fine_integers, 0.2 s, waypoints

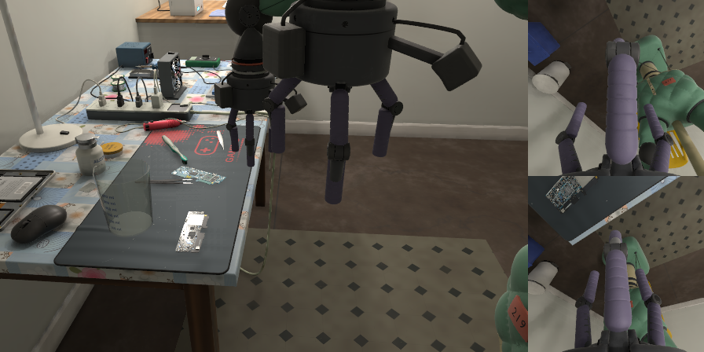R 634 -228 168, -1 3 -100, 2 -100 -3, 67. L 520 121 331, 0 0 -100, 0 -100 0, 102. Camera 551 480 528, 7 -86 -50, -100 -8 0
63393,-22841,16776,-31154,-390,126,6691,52022,12133,33110,31402,-2,-6,10200

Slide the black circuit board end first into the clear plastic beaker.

68049,-18166,13425,-31112,-405,-17,6694,52023,12112,33106,31411,1,-10,10199
